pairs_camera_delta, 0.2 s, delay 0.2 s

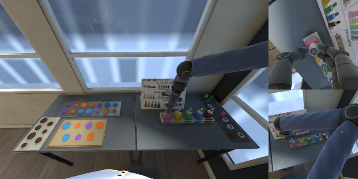R 275 158 710, 1 74 67, 51 -58 63, 24, tips 0 -24 176, 15 23 177, -15 22 177. Base. Camera 1526, 0 -75 -66

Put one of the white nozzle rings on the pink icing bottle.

position x=+0 y=+4 z=+3 rotation rx=+0.1 ry=+0.0 rz=+0.0 grip=-15 thumb thumb_x=+0 thumb_y=+23 thumb_z=-9 index index_x=+0 index_y=-18 index_z=-7 middle middle_x=+0 middle_y=-19 middle_z=-7 | base forward=+0 left=+0 turn_left=+0.0
